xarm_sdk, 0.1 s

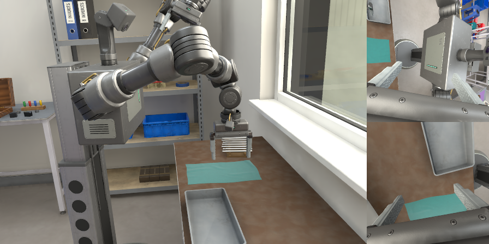R 506 -185 165, 0 0 -100, -99 -12 0, 110. L 309 62 572, -50 -31 -81, -87 13 49, 110. Base. Camera 447 -1153 581, -10 95 -29, 99 9 -5
right.set_servo_cartesian([506.3, -184.8, 165.3, 179.9, 0.1, -83.2])
right.set_gripper_position(850)
left.set_servo_cartesian([308.7, 61.7, 572.4, 149.0, -19.3, -87.0])
left.set_gripper_position(850)
base.move(0.0, 0.0, 0.0)

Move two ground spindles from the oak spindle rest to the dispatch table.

right.set_servo_cartesian([506.4, -184.8, 165.1, 179.9, 0.1, -83.2])
left.set_servo_cartesian([347.3, 29.2, 553.1, 136.0, -6.1, -54.4])
base.move(0.1, 0.0, 0.0)
